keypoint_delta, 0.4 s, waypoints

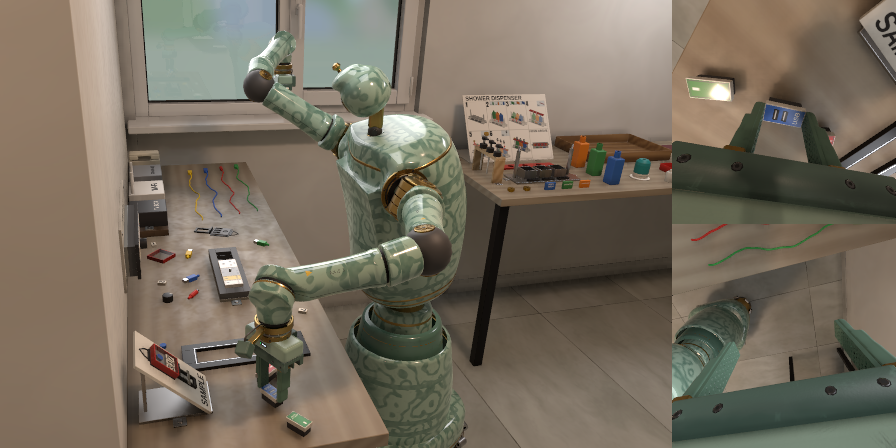R -160 494 2077, 0 100 0, -29 0 96, 110. L -80 750 941, -1 100 -1, -72 0 70, 44. Base. Camera 789, 2 40 92, 100 -5 0

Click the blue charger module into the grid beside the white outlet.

R500500501500500499500500499 L485449551513499499483499500
